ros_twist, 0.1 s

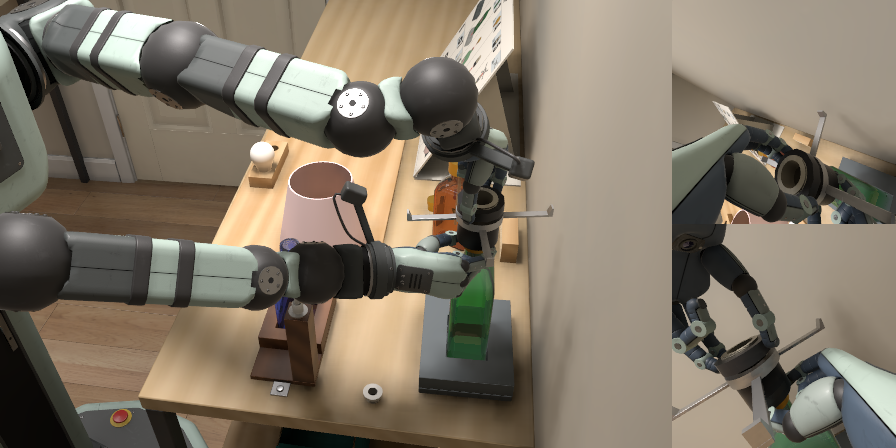R 662 243 987, 25 95 -20, 97 -25 -1, 14, tips 13 21 104, 13 58 105, 5 38 53, -8 36 47. L 663 247 1052, 1 0 -100, -8 -100 0, 48, tips 13 -8 105, 21 -69 106, 5 -69 106, -9 -33 56. Base. Camera 829 -372 1545, -38 67 -64, 89 46 -5

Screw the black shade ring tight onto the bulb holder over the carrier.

right_twist: {linear: {x: 0.000, y: 0.000, z: 0.000}, angular: {x: 0.00, y: 0.00, z: 0.00}}
right_gripper: {position: 0.000}
right_thumb: {thumb_x: 0.000, thumb_y: 0.000, thumb_z: 0.000}
right_index: {index_x: 0.000, index_y: 0.000, index_z: 0.000}
right_middle: {middle_x: 0.000, middle_y: 0.000, middle_z: 0.000}
right_ring: {ring_x: 0.000, ring_y: 0.000, ring_z: 0.000}
left_twist: {linear: {x: 0.002, y: 0.010, z: 0.002}, angular: {x: 0.01, y: 0.00, z: -1.07}}
left_gripper: {position: 0.033}
left_thumb: {thumb_x: 0.000, thumb_y: -0.074, thumb_z: -0.009}
left_index: {index_x: 0.001, index_y: 0.045, index_z: -0.009}
left_middle: {middle_x: 0.000, middle_y: 0.037, middle_z: -0.010}
left_ring: {ring_x: 0.000, ring_y: -0.001, ring_z: -0.020}
cmd_vel: {linear: {x: 0.000, y: 0.000}, angular: {z: 0.00}}
